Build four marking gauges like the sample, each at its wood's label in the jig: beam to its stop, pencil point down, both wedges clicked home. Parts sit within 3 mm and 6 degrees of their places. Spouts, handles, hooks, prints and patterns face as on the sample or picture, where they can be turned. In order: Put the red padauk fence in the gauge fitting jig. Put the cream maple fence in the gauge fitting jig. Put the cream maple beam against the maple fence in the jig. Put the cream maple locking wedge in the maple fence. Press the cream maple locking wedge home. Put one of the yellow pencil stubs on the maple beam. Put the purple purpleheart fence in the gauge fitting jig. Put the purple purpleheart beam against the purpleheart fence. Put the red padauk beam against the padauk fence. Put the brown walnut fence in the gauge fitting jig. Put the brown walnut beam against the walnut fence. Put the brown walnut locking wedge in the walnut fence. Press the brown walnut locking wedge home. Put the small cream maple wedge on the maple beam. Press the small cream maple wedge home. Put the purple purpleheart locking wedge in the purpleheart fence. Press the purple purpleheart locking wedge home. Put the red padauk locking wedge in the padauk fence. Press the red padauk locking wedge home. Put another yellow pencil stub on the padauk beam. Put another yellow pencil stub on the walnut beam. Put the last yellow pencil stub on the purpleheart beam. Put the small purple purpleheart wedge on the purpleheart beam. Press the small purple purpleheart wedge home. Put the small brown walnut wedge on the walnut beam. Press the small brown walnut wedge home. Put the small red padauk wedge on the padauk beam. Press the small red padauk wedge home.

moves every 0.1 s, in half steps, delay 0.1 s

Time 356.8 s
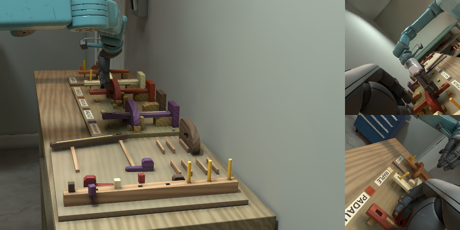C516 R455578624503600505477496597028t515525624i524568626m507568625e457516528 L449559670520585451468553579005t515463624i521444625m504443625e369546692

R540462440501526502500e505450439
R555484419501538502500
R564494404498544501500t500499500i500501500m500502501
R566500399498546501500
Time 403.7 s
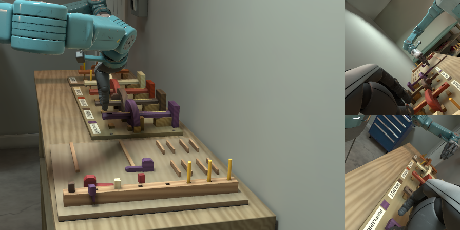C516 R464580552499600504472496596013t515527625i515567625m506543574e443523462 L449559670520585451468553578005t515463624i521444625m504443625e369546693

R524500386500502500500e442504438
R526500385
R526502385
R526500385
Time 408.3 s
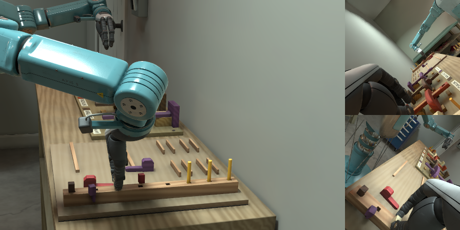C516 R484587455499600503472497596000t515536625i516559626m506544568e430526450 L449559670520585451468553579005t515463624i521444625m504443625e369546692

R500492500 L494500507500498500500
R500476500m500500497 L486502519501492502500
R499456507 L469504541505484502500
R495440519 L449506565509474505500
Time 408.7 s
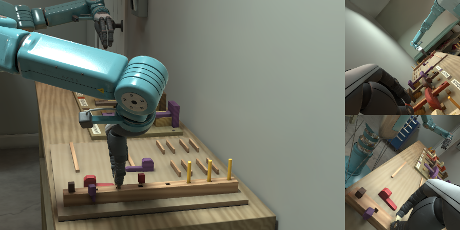C516 R484582455499600503472497596000t515536625i516559626m506544565e429525449 L446560674522586454463551577005t515463624i521444625m504443625e364545694

R487442542 L435506583511466506500e402468526
R479462569 L431508589509464507500e400458520
R475484595 L443506576509470505500
R472498609 L460506554506478504500
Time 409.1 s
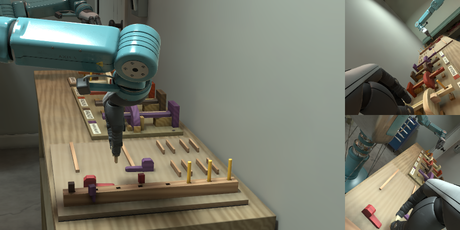C516 R480574469499600503472497596000t515536625i516559626m506544565e422523444 L433561692528590466443544569005t515463624i521444625m504443625e345538698

R472502616 L477504529503488503500
R471502616
R469500619 L499500503
R469500619502498499500
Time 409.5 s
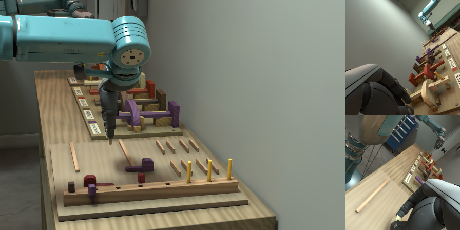C516 R474574492499600502472497596000t515536625i516559626m506544565e420523443 L430562696529590469439543567005t515463624i521444625m504443625e341536698

R469502619
R469502619
R469502617e538492523
R471500618
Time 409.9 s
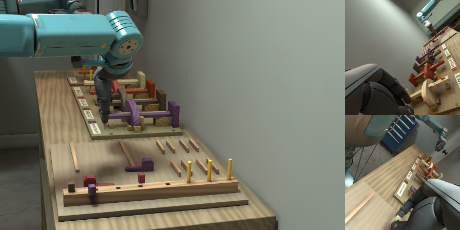C516 R468574517499600503471497596000t515536625i516559626m506544565e426523447 L430562696529590469439543567005t515463624i521444625m504443625e341536698

R471500616
R469502617
R469502617
R469500619e562490565
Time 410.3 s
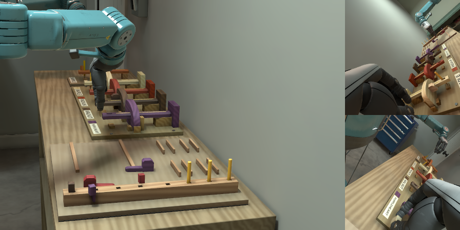C516 R462574541499600502471497596000t515536625i516559626m506544565e438522456 L430562696529590469439543567005t515463624i521444625m504443625e341536698

R471500618e561486574
R471500616e559488579
R471500616e556490587
R471500616e550490594
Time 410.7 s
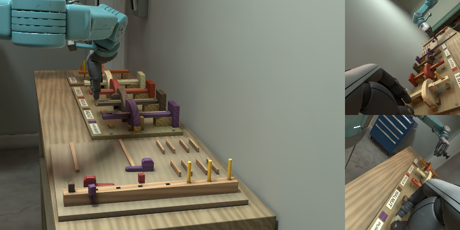C516 R455574566499600503471497596000t515536625i516559626m506544565e450519473 L430562696529590469439543567005t515463624i521444625m504443625e341536698

R471498616e543484603
R469500617e536486606
R471502616e528492614
R471500616500498500500e519492618
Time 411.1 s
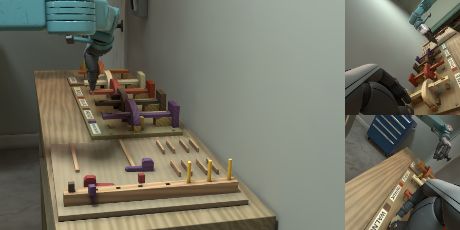C516 R449574590499600503471497596000t515536625i516559626m506544565e458516496 L430562696529590469439543567005t515463624i521444625m504443625e341536698

R471500616e510494617
R471500616502500499500e500496615
R471500616e491500614
R472500616e482504614
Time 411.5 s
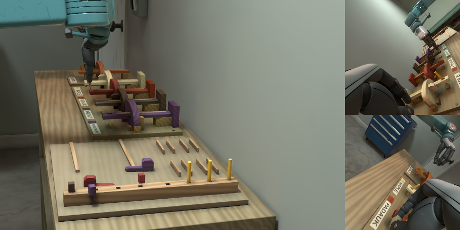C516 R443574614499600502470497595000t515536625i516559626m506544565e459516520 L430562696529591469439543567005t515463624i521444625m504443625e341536698

R473500617e472506616
R471500618e463512613
R472502614e457534605
R475506606e450554599
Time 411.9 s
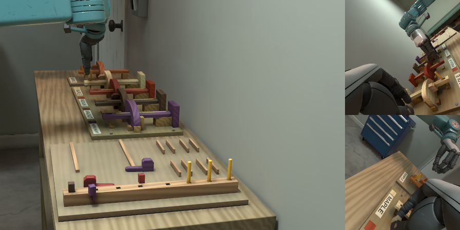C516 R436574638499600502470497595000t515536625i516559626m506544565e451519544 L430562696529590469439543567005t515463624i521444625m504443625e341536698

R482510586e451548581
R487518557e462530555
R495518530e478514531
R500510511
